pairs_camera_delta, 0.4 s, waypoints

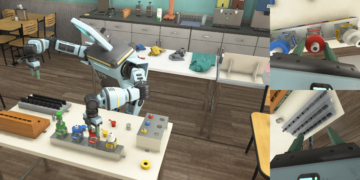R -730 -104 1779, -3 87 49, -74 -34 57, 75. L -241 245 1414, -2 87 49, 77 33 -54, 54. Base. Camera 1049, 3 -87 -49

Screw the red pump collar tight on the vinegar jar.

R: position x=+0 y=+0 z=+0 | L: position x=+0 y=+1 z=+1 rotation rx=-1.3 ry=+43.9 rz=+24.5 grip=-2 | base forward=+0 left=+0 turn_left=+0.0
